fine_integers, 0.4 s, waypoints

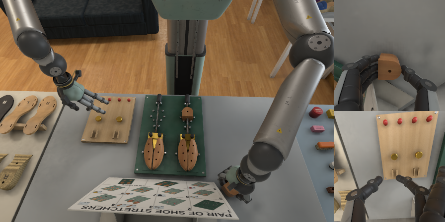R 373 -433 136, 0 0 -100, -1 100 0, 30, tips 0 -25 145, 23 103 129, 0 23 147, -23 98 133. L 633 175 22, 0 0 -100, 83 56 0, 46, tips 0 33 145, 23 -30 147, 0 -30 147, -23 -30 147. Base. Camera 814 -42 775, -57 -5 -82, -5 100 -2
37252,-43274,13582,-94,31402,11,2984,0,-2480,14487,2303,10271,12898,0,2273,14658,-2303,9830,13294,63250,17521,2212,14724,27746,-78,4610,0,3332,14493,2303,-3049,14667,0,-3048,14668,-2303,-3048,14672,0,0,0

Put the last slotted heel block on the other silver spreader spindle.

37233,-43326,13570,-165,31396,55,2896,0,-2412,14472,2303,10279,12890,0,2285,14653,-2303,10245,12892,64112,18979,2265,14767,27791,69,3110,0,2403,14341,2303,-2617,14585,0,-2615,14585,-2303,-2614,14588,-30,30,-3
